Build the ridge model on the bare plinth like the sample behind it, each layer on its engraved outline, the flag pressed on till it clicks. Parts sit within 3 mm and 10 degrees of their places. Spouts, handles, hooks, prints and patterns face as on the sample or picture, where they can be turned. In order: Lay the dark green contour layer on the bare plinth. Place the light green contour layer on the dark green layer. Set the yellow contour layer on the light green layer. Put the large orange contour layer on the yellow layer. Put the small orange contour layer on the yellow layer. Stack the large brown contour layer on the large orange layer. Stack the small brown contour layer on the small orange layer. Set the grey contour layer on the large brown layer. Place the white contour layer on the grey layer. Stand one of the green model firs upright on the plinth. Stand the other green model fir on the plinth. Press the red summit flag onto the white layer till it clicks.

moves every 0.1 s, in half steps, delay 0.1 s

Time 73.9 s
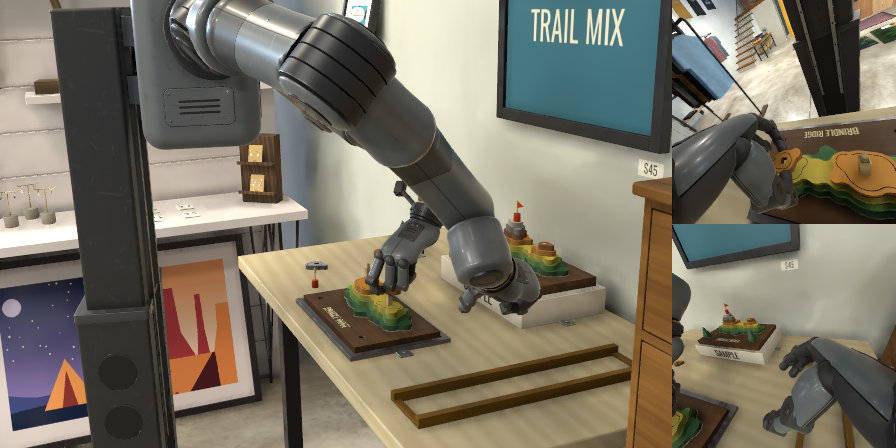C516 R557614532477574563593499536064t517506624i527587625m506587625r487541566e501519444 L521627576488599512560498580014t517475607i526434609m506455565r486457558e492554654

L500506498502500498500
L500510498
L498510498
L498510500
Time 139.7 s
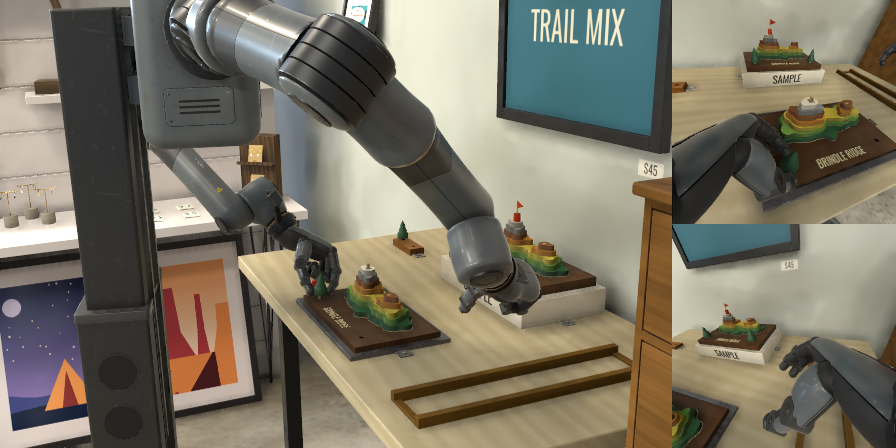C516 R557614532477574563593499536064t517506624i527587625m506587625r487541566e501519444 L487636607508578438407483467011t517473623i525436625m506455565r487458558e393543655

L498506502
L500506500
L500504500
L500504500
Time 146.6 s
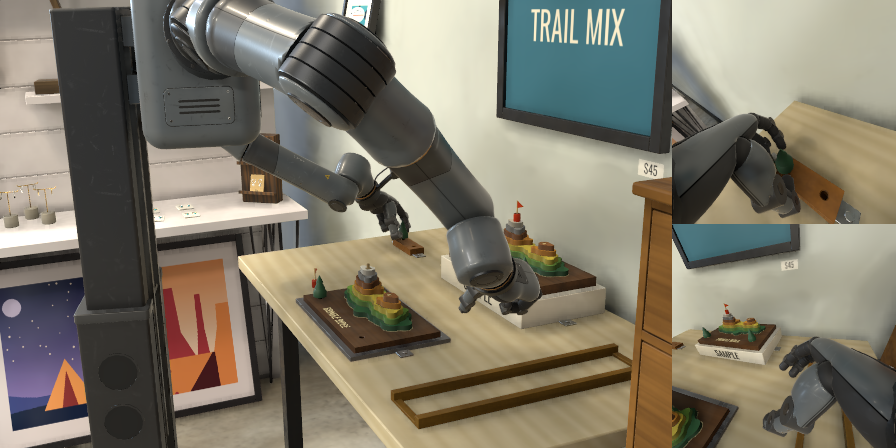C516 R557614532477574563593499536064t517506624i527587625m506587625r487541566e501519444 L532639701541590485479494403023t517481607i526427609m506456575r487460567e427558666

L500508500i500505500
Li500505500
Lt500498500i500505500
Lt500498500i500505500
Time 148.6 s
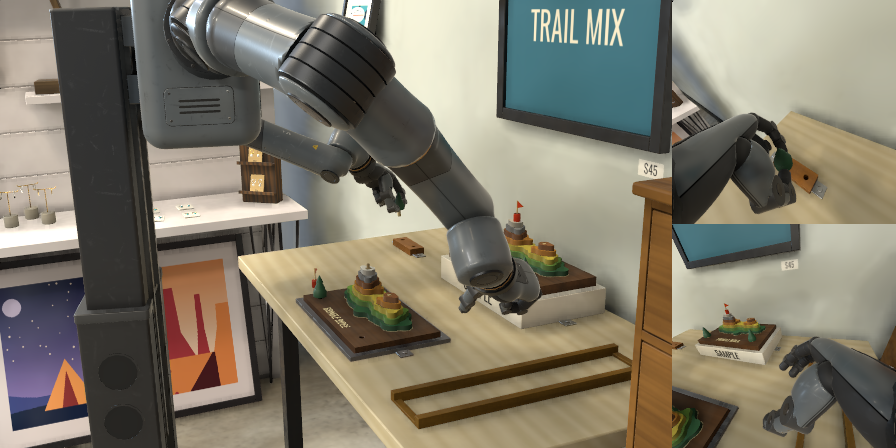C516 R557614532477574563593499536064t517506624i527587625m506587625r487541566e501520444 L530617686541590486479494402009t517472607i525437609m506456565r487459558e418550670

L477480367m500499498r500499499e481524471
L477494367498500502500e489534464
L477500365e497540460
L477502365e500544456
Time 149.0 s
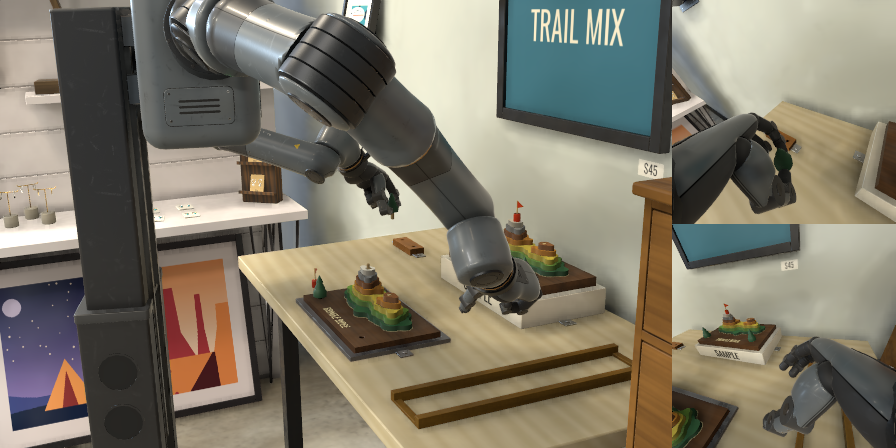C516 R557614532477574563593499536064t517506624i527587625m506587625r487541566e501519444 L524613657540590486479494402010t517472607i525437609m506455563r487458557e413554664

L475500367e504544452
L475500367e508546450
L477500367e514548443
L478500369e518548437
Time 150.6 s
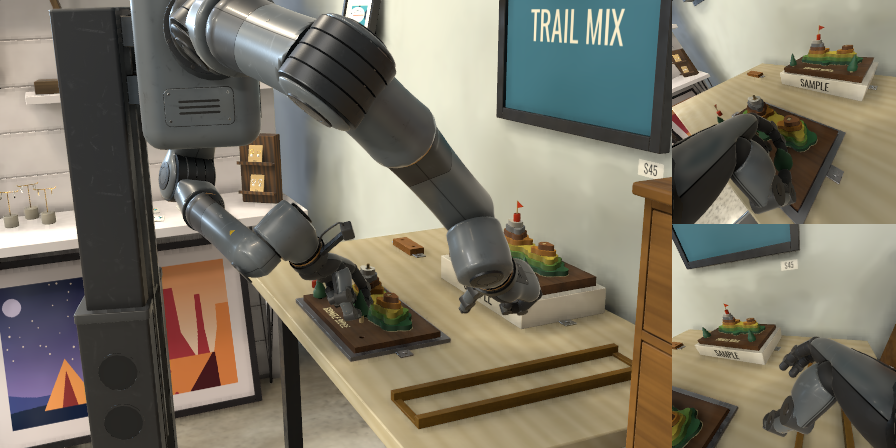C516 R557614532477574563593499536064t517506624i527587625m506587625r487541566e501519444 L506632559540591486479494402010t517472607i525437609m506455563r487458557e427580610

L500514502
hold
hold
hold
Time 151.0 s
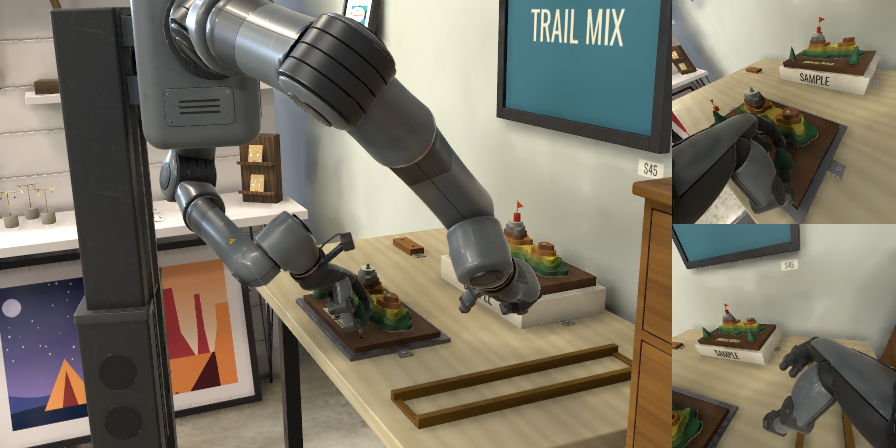C516 R557614532477574563593499536064t517506624i527587625m506587625r487541566e501519444 L506635559540590485479493402010t517472607i525437609m506455563r487458557e427580610

hold
L500502500498502502500e506502506
L500504498492502504500
L502506498492500502500
L502508498
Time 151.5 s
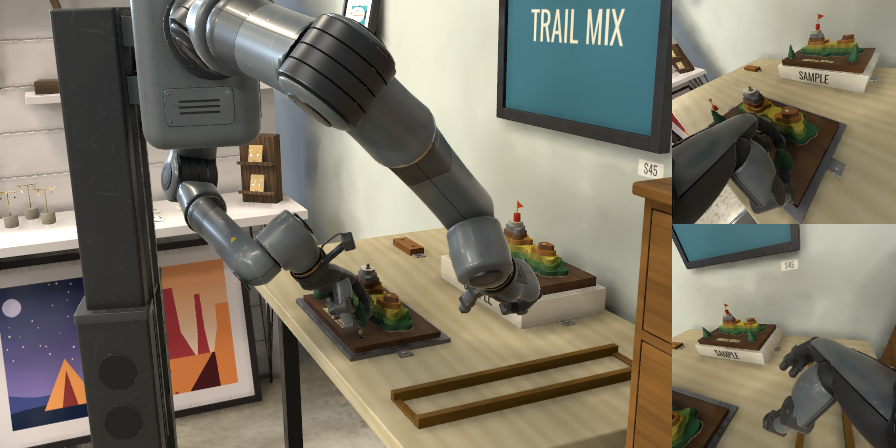C516 R557614532477574563593499536064t517506624i527587625m506587625r487541566e501520444 L506636559538591482478490403010t517472607i525437609m506455563r487458557e427581611

L500510500498500500500
L500510500
L500512500
L500512500
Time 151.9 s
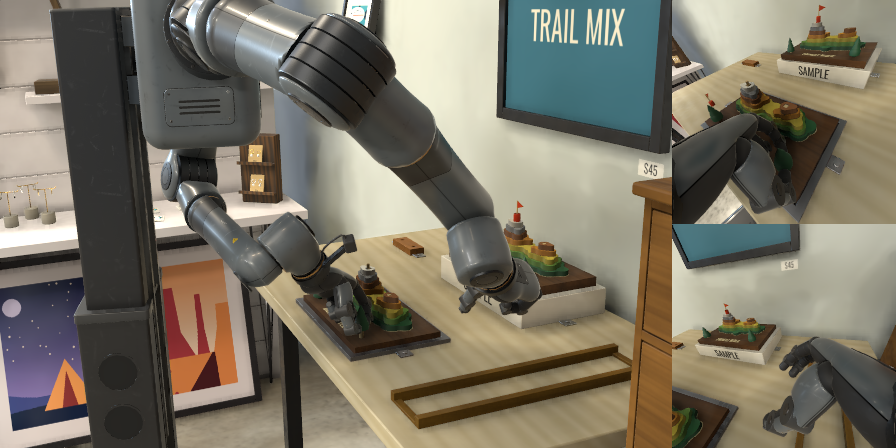C516 R557614532477574563593499536064t517506624i527587625m506587625r487541566e501519444 L506638559538590480478488403010t517472607i525437609m506455563r487458557e427581612

L500510500
L500510500t503494498r500499500
L500508500
hold
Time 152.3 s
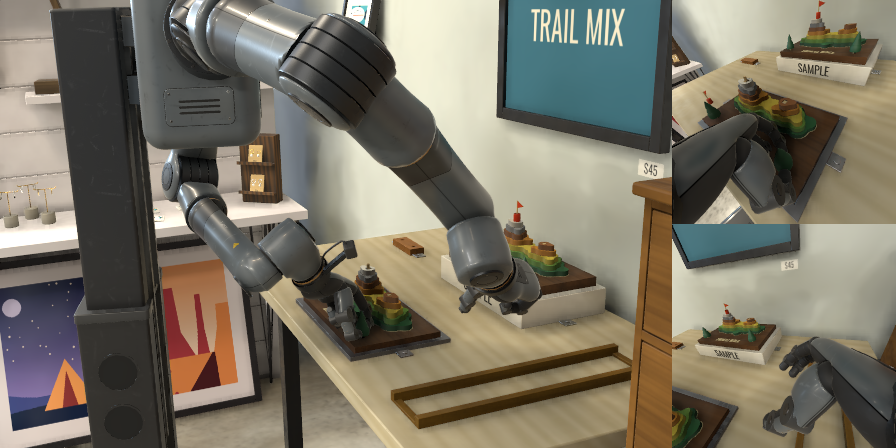C516 R557614532477574563593499536064t517506624i527587625m506587625r487541566e501519444 L506640559538590480478488403010t517472607i525437609m506455563r486458557e428581611

hold
Lt501497499i500505498
Lt499500500i500501500
L498500500t500501500i500499500
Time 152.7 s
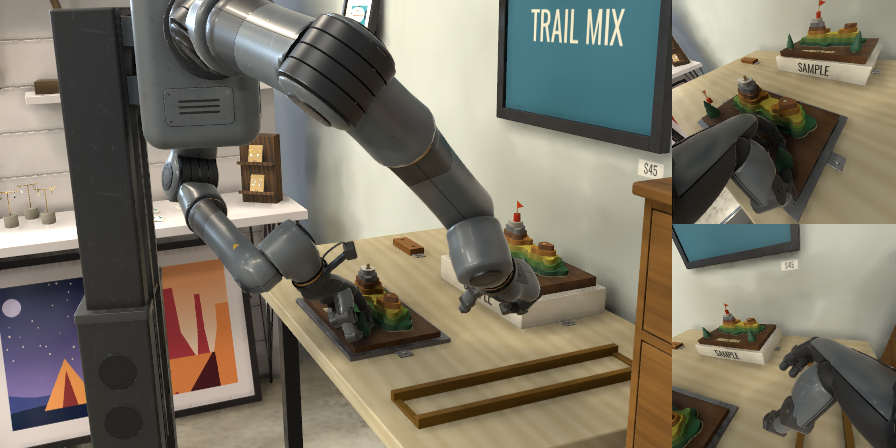C516 R557614532477574563593499536064t517506624i527587625m506587625r487541566e501519444 L506640559538590480478488403010t518473608i525437609m506455563r486457557e428581611

Lt500502500i500499500
Lt500503500i500498500
L500500500t500503500i500497500
Lt500506501i501493500m500501504r500502504
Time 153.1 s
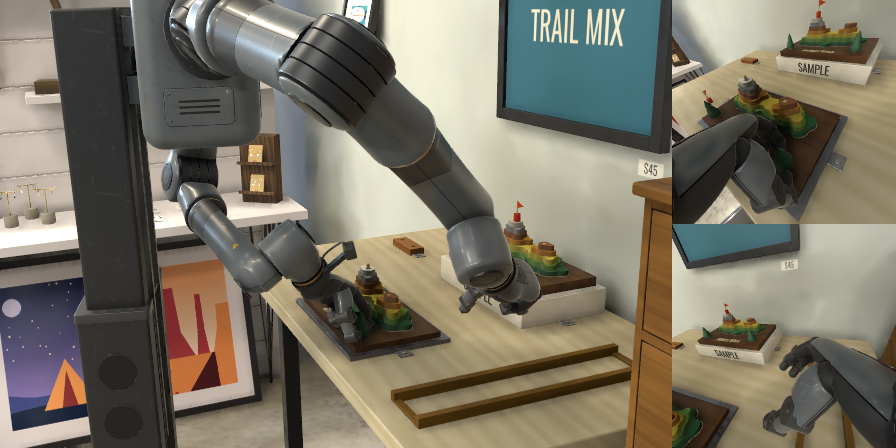C516 R557614532477574563593499536064t517506624i527587625m506587625r487541566e501520444 L506640559538590480478488403013t517475608i526435609m506455563r486457557e428581611

Lt500503500m500502507r500502506
Lt500501499i501494499m500502508r500502507
Lt500499499m500500507r500501505
R500502500e498502502 Lm500499505r500501504e506488502
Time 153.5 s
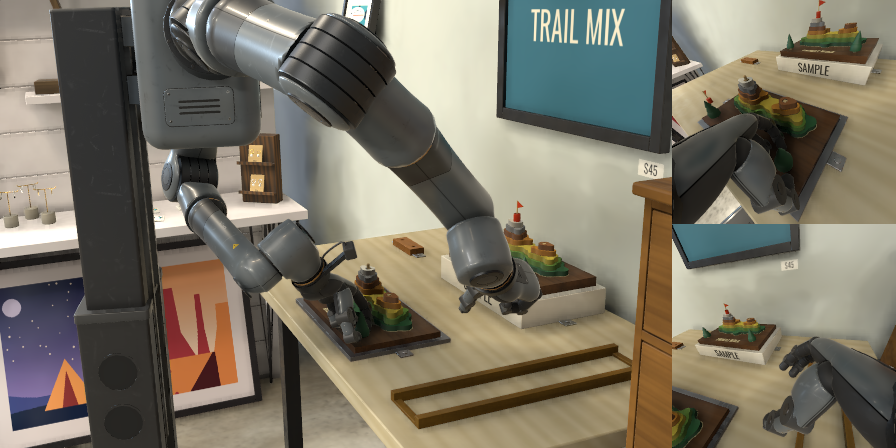C516 R557614532477574563593499536064t517506624i527587625m506587625r487541566e501519444 L506640559538590480478488403020t517479608i526429609m506457569r487459562e428581611

Re496502502 L500502500t500499500i500502500e508478500
Re494502504 Lm500500502r500500502e508472498
Re494504504 Le508470498
Re492502506 Li500502501e510466496
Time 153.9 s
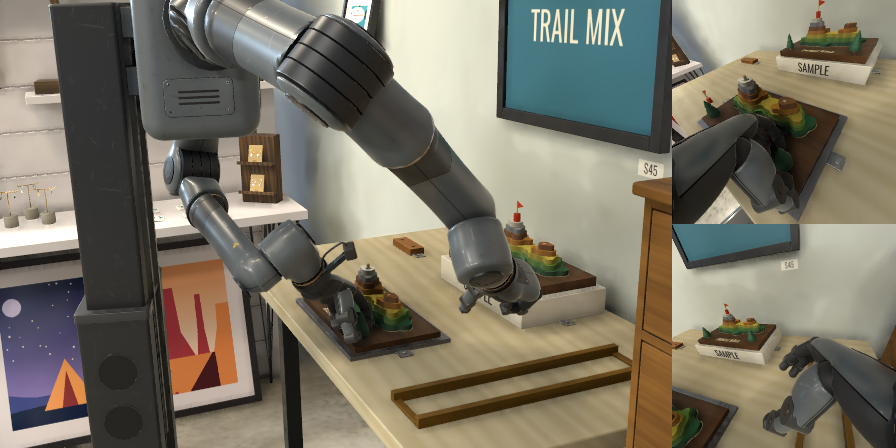C516 R557614532476574563593499536064t517506624i527587625m506587625r487541566e501520445 L506640559538590480478488403019t517478607i526428608m506456574r487460566e429577611

Re490502508 Le510462496
R500500502e490502508 Le512462494
Re490502510 Le512464494
Re490500510 L500500500e512466494
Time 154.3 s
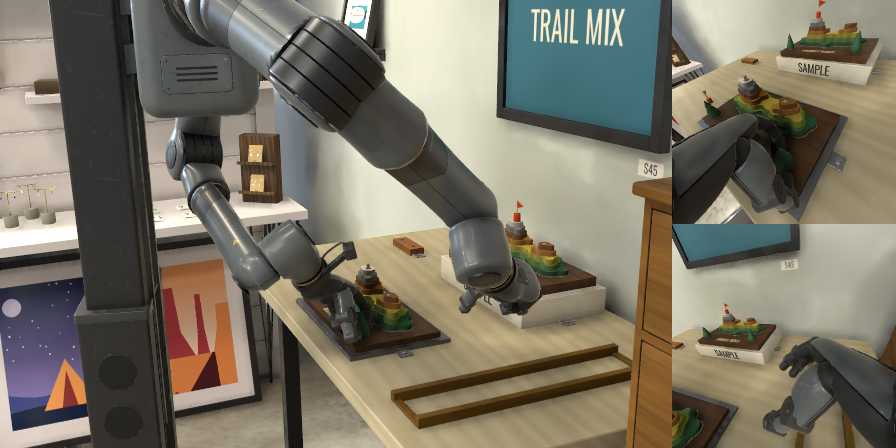C516 R557614532476574563593499536064t517506624i527587625m506587625r487541566e499520446 L506640559538590481478488403018t517477607i526430609m506457575r487460567e431569610

Re490500508 Le510470494
R500498500e492500506 L500500500i500499500e508478496
Re496498504 Le506484498
hold
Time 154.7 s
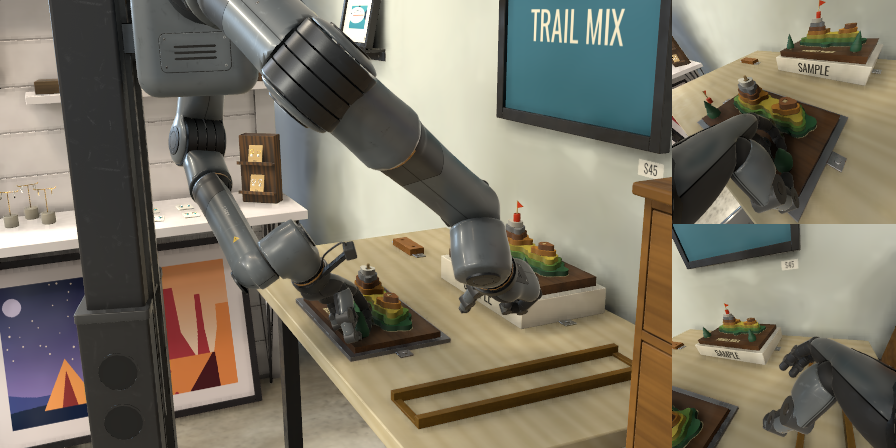C516 R557614532476574563593499536064t517506624i527587625m506587625r487541566e497520448 L506640559538590481478488403017t517477607i526430609m506457575r487460567e433563609

hold
hold
hold
L500490500
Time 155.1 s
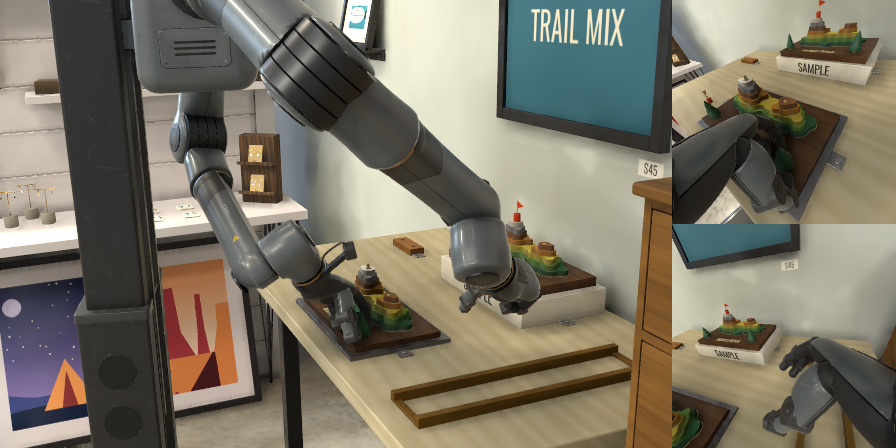C516 R557614532477574563593499536064t517506624i527587625m506587625r487541566e496520448 L506640559538590480478488403018t517477607i526430609m506457575r487460567e434562609

L500478500
L500462500
L500452500
L500456500
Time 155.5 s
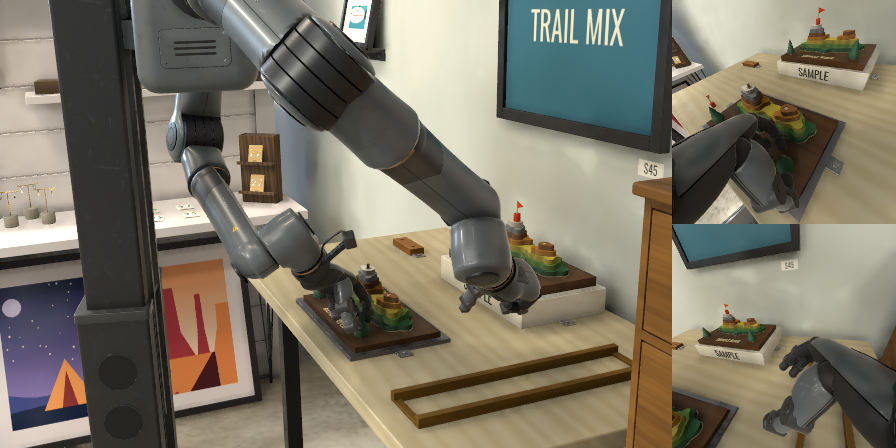C516 R557614532477574563593499536064t517506624i527587625m506587625r487541566e496520448 L506635559538590480478488403018t517477607i526430609m506457575r487460567e432562610

L500470500
L500484500
hold
hold
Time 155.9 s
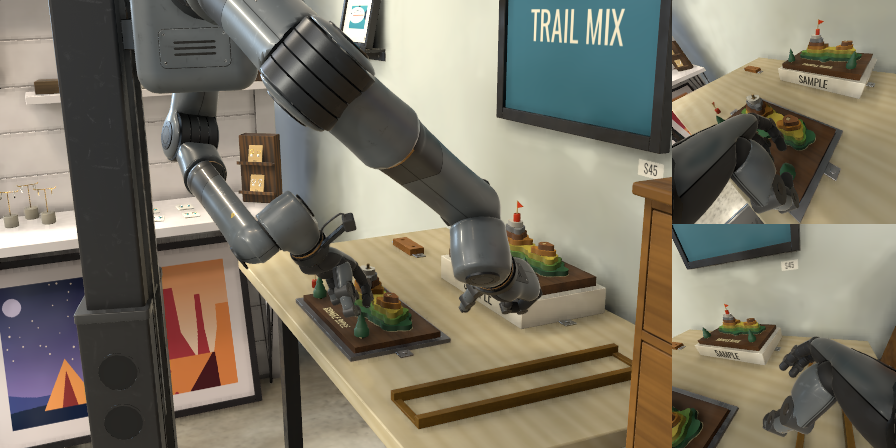C516 R557614532477574563593499536064t517506624i527587625m506587625r487541566e496520448 L506629559538590480478488403018t517477607i526430609m506457575r487460567e429561610

hold
Lt500501501i500499502m500500501
Lt500506508i500492510m500499512
Lt499518515i502478515m500486533
Lt500527514i502471512m500456546
Lt500529507i502477505m500442537
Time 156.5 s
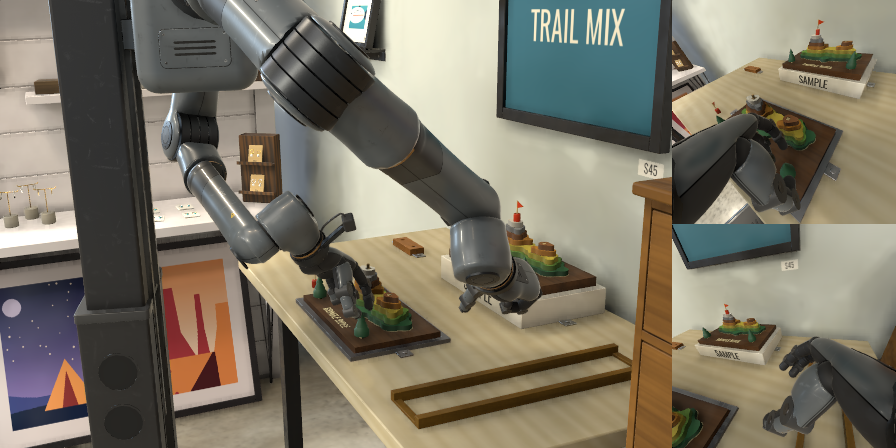C516 R557614532477574563593499536064t517506624i527587625m506587625r487541566e497520448 L506629559538590480478488403029t517484615i527420619m506456588r487460567e429561610

Lm500455518
Lt500509499i501495499m500475502
Lt500503499i500496499m500488499
hold
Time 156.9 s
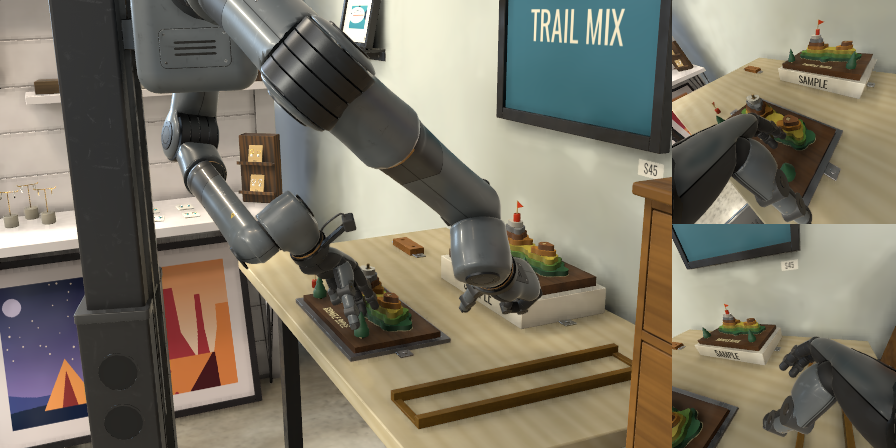C516 R557614532477574563593499536064t517506624i527587625m506587625r487541566e497520448 L506629559538590480478488403096t517512622i529397624m506400625r487460567e429561610

L500498500t500496501i499508501m500506500
L500494502t500490501i499515501m500513500
L498486506500498502500t500485502i499515501
L496474514502494502500t500485501i499511500m500512500
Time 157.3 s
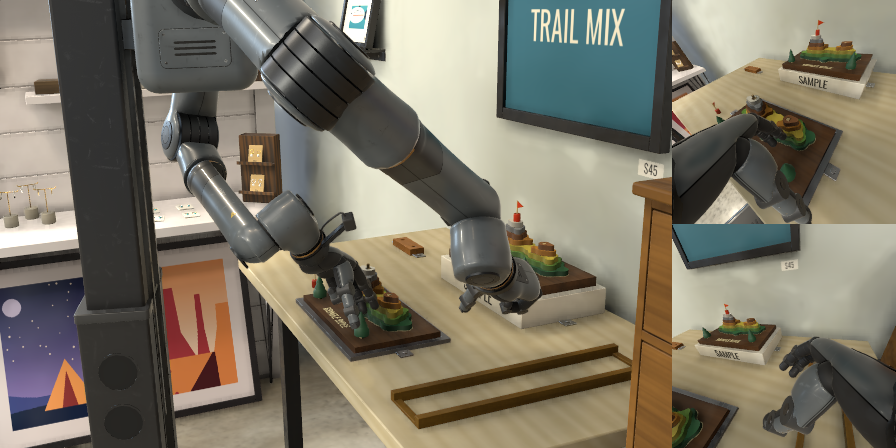C516 R557614532477574563593499536064t517506624i527587625m506587625r487541566e496520448 L506628559538590480478488403090t517508623i528403625m506401624r487460567e429561611

L493468524504492504500t500488500i499512500m500512500
L487472540504486506500t500489500i499512500m500512500e482496513
L484480555504480508500t500489500i499511500m500512500e480494515
L480490567504476510500t500489500i499512500m500512500
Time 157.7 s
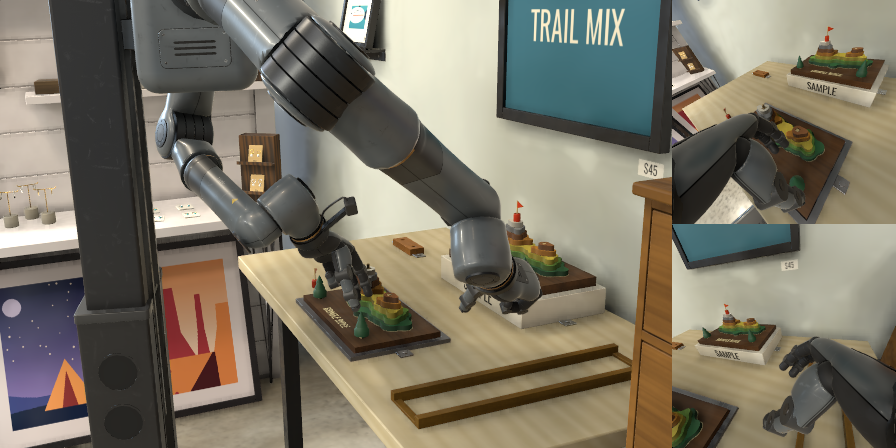C516 R557614532477574563593499536064t517506624i527587625m506587625r487541566e496520448 L505623564536592485485489402059t517492624i527418625m506416624r487460567e426560612

L479496575506474512500t500490500i500505500m500512500
L477500577506474514500t500491500i499506500m500505500
L477500577504472514500t500501500i500501500
L477500579504472512500t500498499i500505499m500501499r500500499e480494511
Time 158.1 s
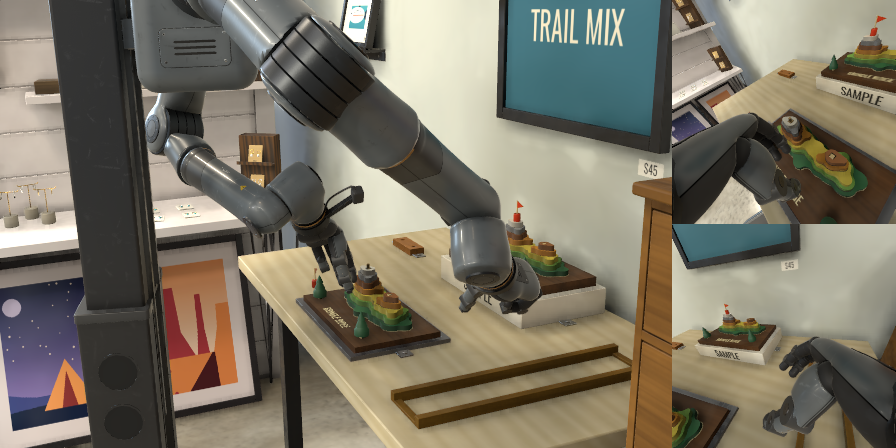C516 R557614532477574563593499536064t517506624i527587625m506587625r487541566e496520448 L500621580530595494504492400035t517480624i526428625m506429624r487460567e421559614

L477500579504472512500i500502500m500501500r500500501e484494511
L479498579504472514500i500501500r500500501e486494506
L477500579502472514500t500494500i500502500m500502500r500500499e486494504
L477500579502472514500t500489499i500505499m500505499r500500497e488494504
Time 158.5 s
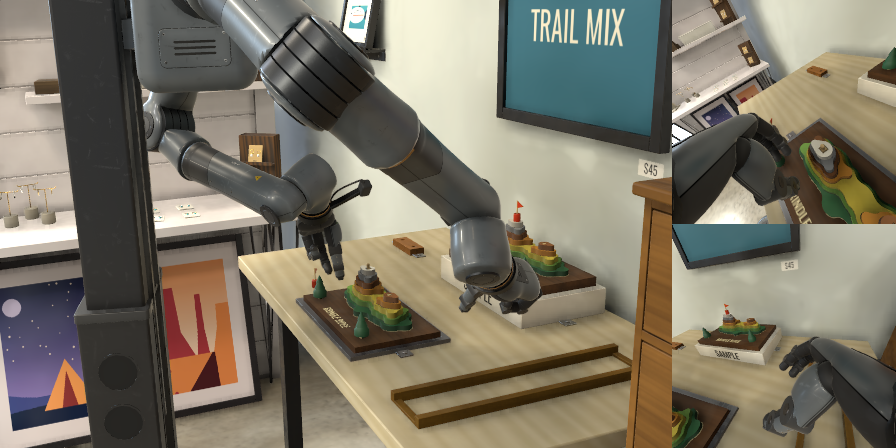C516 R557614532477574563593499536064t517506624i527587625m506587625r487541566e496520448 L495621597521598502526496403032t517478623i526431625m506429624r487460567e416557616

L477500579500472514500t500501500i500499500m500501500r500500499e490496504
L479500581500472514500t500501500i500498500r500500501
L479500581500474514500t500504501
R500500500 L481500575498474512500
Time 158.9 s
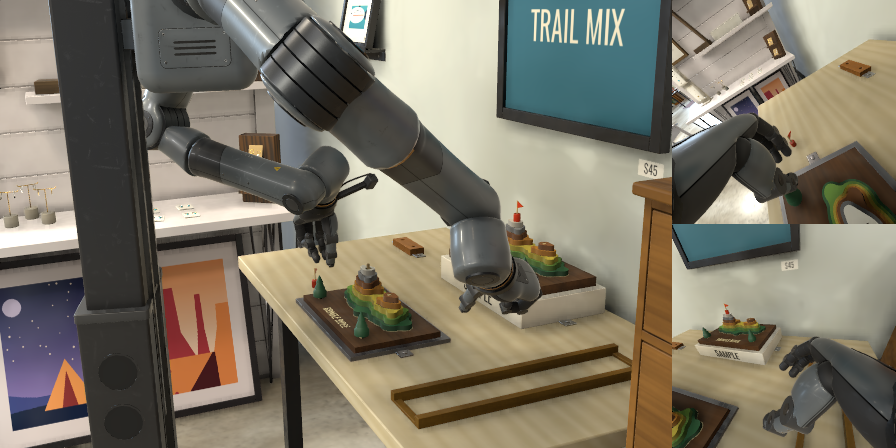C516 R557614532477574563593499536064t517506624i527587625m506587625r487541566e496520448 L489621615510599506546500411027t517475623i525432624m506432624r487460566e414556617

L480500569498476512500
L484502557498482510500e506502508
L487508542500486508500e506502510
L493518528500490504500
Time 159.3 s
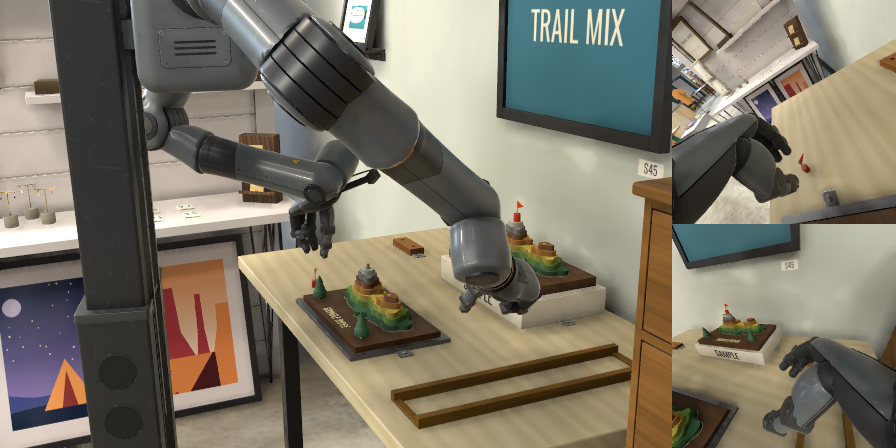C516 R557614532477574563593499536064t517506624i527587625m506587625r487541566e496520448 L485622630501600505560503420028t517476624i526431624m506431624r487460567e414556618

L497528516500494502500
L498534506
L500530500
L500520500
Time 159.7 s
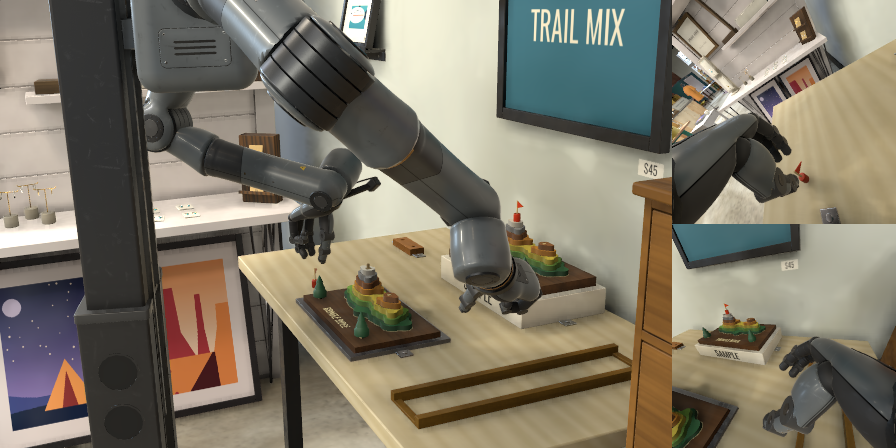C516 R557614532477574563593499536064t517506624i527587625m506587625r487541566e496520448 L484627634498600505564505423028t517476624i526431624m506431624r487460567e415557618

L500510500
hold
hold
hold
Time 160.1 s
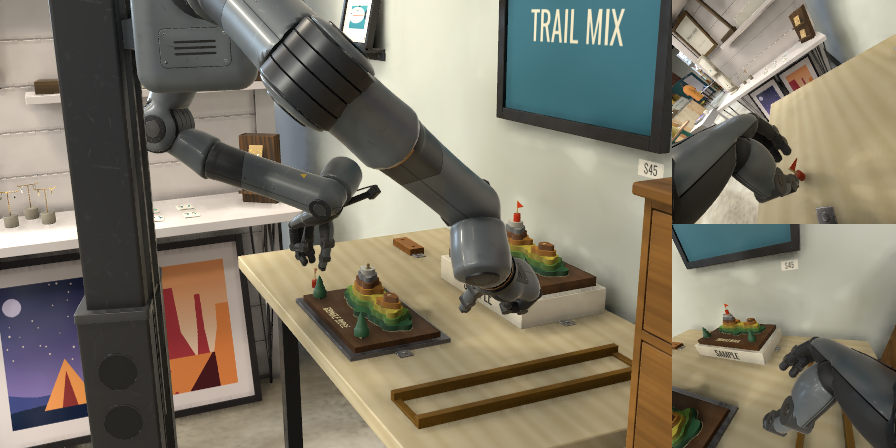C516 R557614532477574563593499536064t517506624i527587625m506587625r487541566e496520448 L484630634498600505564505423028t517476624i526431624m506431624r487460567e416557618

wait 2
L500506500
L500512500
L500522500
L500532500
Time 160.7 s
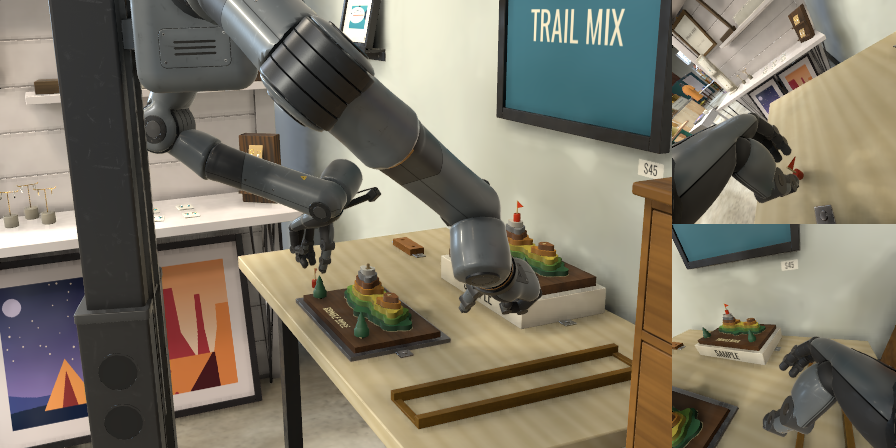C516 R557614532477574563593499536064t517506624i527587625m506587625r487541566e496520448 L484632634498600505564505423028t517476624i526431624m506431624r487460567e417557618

L500534500
L498530500t500496500i500502500m500502500
L500520500t500494500i500504500m500504500
L500512500m500504500e504502506
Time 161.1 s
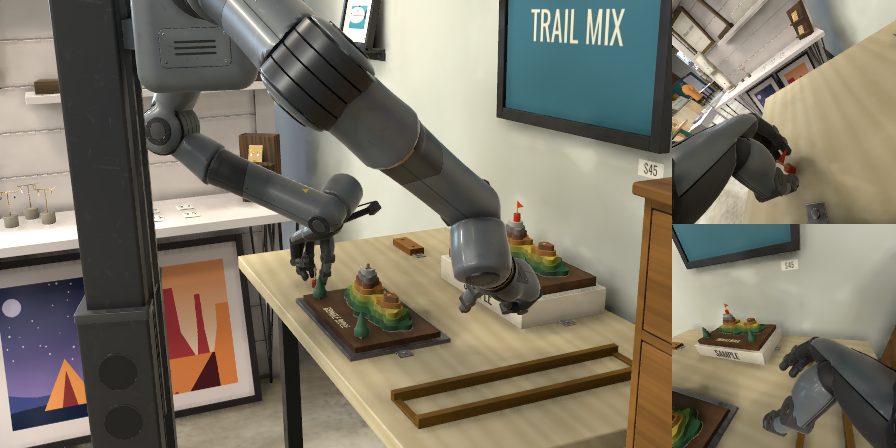C516 R557614532477574563593499536064t517506624i527587625m506587625r487541566e496520448 L484639634498600505564505423026t517474624i525432624m506432624r487460567e419558618

Lt500495500i500504500m500504500e502500508
Lt500496500i500504500m500504500
Lt500496500i500504500m500504500
Lt500496500i500504500m500504500
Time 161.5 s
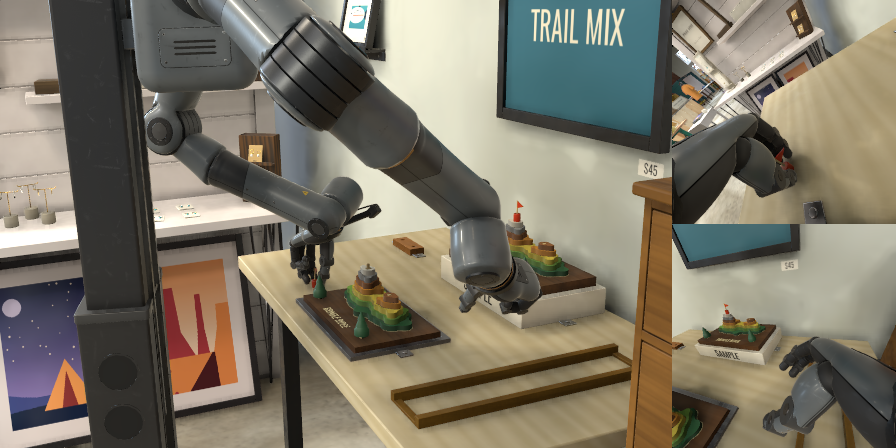C516 R557614532477574563593499536064t517506624i527587625m506587625r487541566e496520448 L484640634498600505564505423015t517468624i525437624m506437624r487460567e419558619

Lt500496500i500504500m500504500
Lt500495500i500504500m500504500
Lt500495500i500504500m500505500
Lt499500500i500505500m500502500
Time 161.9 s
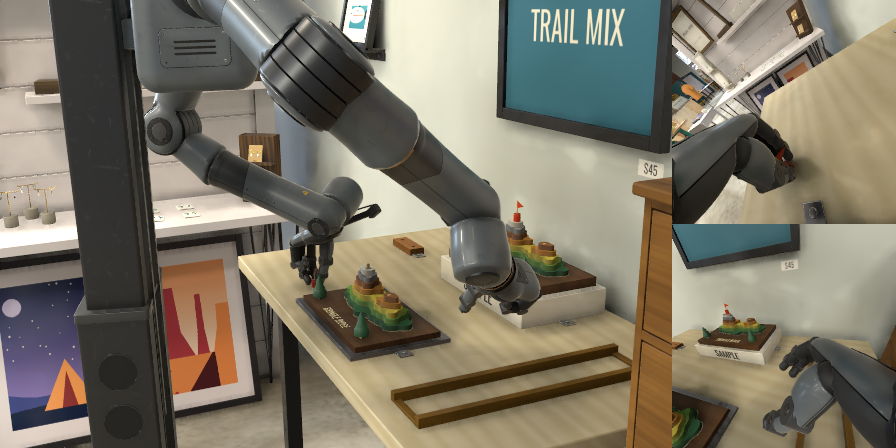C516 R557614532477574563593499536064t517506624i527587625m506587625r487541566e496520448 L484639634498600505564505423007t517464624i525441625m506441625r487460567e419558619

Lt500495498i500502499m500502499
Lt501488496i500504498m500504498r500500497
Lt502482493i500505497m500506496
Lt502484494m500506497r500500497
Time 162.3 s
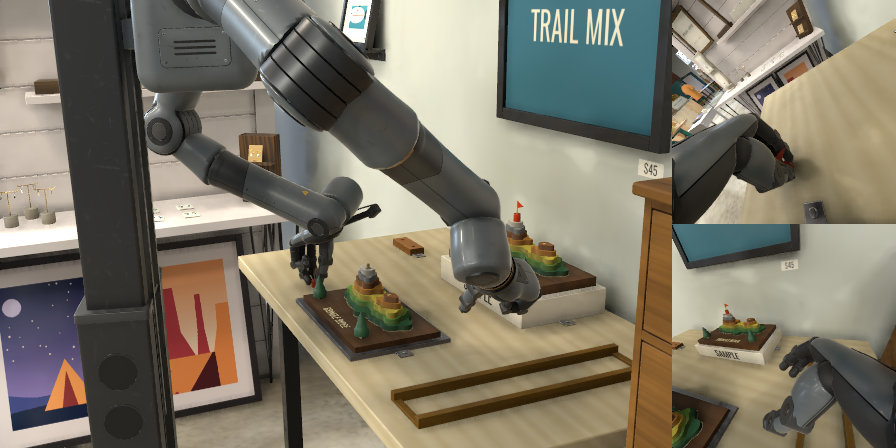C516 R557614532477574563593499536064t517506624i527587625m506587625r487541566e496520448 L484639634498600505564505423004t517463623i524442624m506442624r487460565e419558619

Li499507498m500507497r500500497
L500490500t502487495i499508497r500500497
L500474498500502500500
L504446492500512500500r500500497
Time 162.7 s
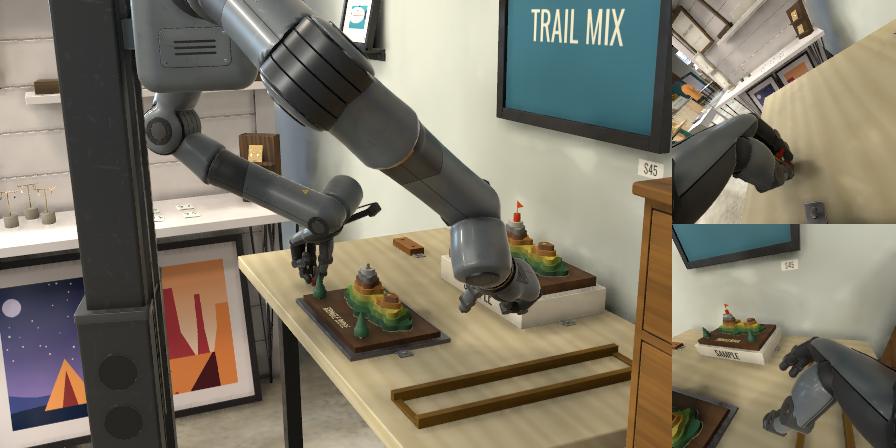C516 R557614532477574563593499536064t517506624i527587625m506587625r487541566e496520448 L484638634498600505564505423002t517461623i525442624m506442624r487460561e419558619

L510424486500526500500
L517412477500544500500
L523412469498558500500i499508498r500499498e465482523
L525428465498566500500
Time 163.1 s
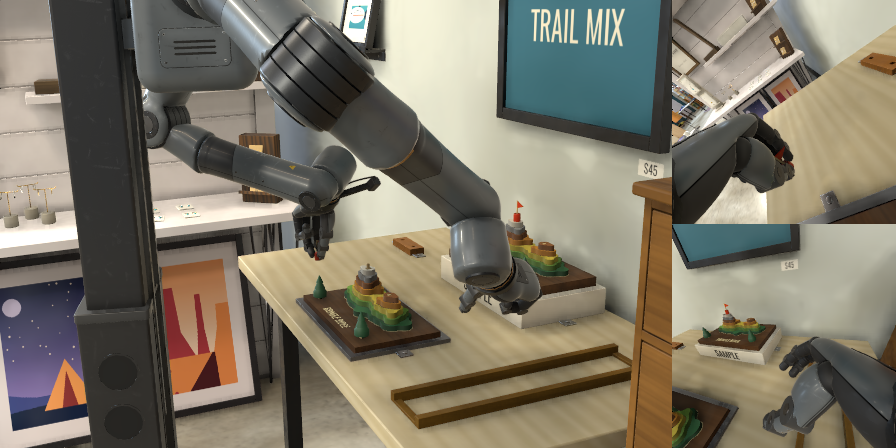C516 R557614532477574563593499536064t517506624i527587625m506587625r487541566e496520448 L487622630500600505543505410002t517461623i525442624m506443624r487460559e414555621

L527450463500570498500
L525474463500572498500r500499499
L525492463498572500500t501489496
L527500463498570500500m500508496r500499499e508482568
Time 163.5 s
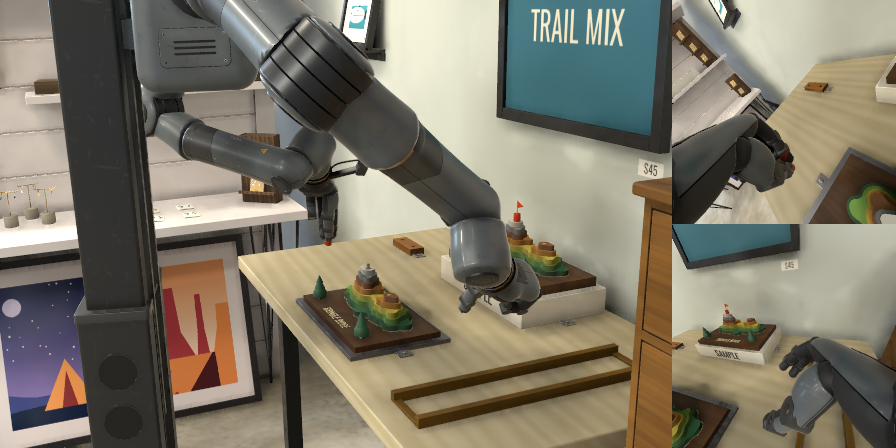C516 R557614532477574563593499536064t517506624i527587625m506587625r487541566e496520448 L492612622502600504493504400000t518458622i524445624m506443624r487458557e409552631

L527500463498570498500r500499499e514482570
L527500465498570500500t501490497e516480567
L525500465498570500500e520478563
L525500465498570500500e526474563
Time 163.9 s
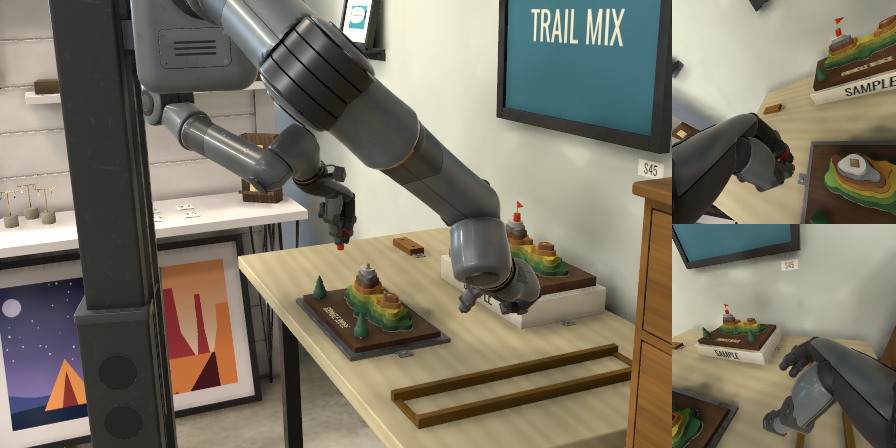C516 R557614532477574563593499536064t517506624i527587625m506587625r487541566e496520448 L498612614503600502444503417000t517458622i524445624m506443624r486457556e412548645

L527500465498570500500e532474563
L527500465496570500500e538474561
L527502465496568500500m500509495e542474557
L527500465498568500500e548474552
